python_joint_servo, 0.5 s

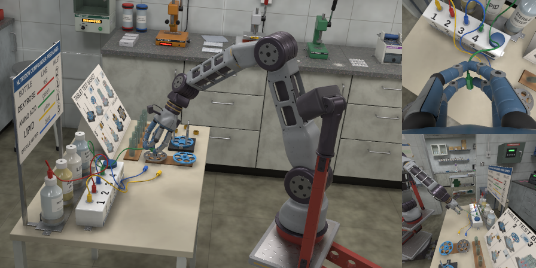R joints 7 18 109 41 44 2, 872 48 168, 30 42 -86, 81 -59 -1, 0, tips 18 -6 146, 18 4 146, -18 13 146, -18 -12 146. Torso joints 330. Base. Camera -1 1514 1025, 38 -82 -42, -89 -45 7
arm.servo_j([0.117, 0.321, 1.906, 0.709, 0.773, 0.034])
arm.gripper.move(0.000)
arm.move_thumb(0.018, -0.006, 0.146)
arm.move_index(0.018, 0.004, 0.146)
arm.move_middle(-0.018, 0.013, 0.146)
arm.move_ring(-0.018, -0.012, 0.146)
torso.move(0.330)
base.move(0.000, 0.000, 0.000)

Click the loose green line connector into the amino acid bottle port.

arm.servo_j([0.057, 0.347, 1.907, 1.213, 0.767, -0.277])
arm.move_thumb(0.018, 0.018, 0.132)
arm.move_index(0.018, -0.030, 0.123)
arm.move_middle(-0.018, -0.021, 0.126)
arm.move_ring(-0.018, 0.021, 0.126)
